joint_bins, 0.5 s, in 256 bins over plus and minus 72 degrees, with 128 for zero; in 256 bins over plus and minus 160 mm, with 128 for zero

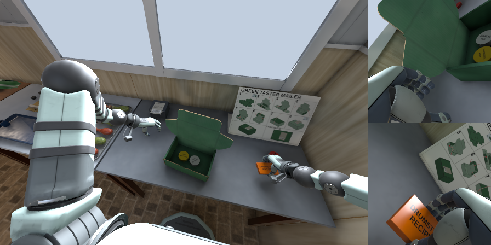R joints 128 63 10 116 7 20 -69, 461 -333 68, 4 1 -100, 98 20 4, 51, tips 13 0 105, 17 63 105, 3 64 105, -11 63 102. L joints 126 13 -30 104 -61 -3 -62, 493 257 151, 8 -11 -99, -63 76 -14, 45, tips 13 -11 104, 18 -67 105, 3 -68 105, -11 -68 102. Torso joints 766. Base. Camera 131 15 696, 64 14 -76, 21 -98 0

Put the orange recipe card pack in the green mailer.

146 125 126 150 142 137 139 114 128 128 128 128 128 128 128 128 128 128 128 128 128 128 128 128 128 128 128 141 128 128 128 128 128 128 128 128 128 128 128 128 128 128 128 128
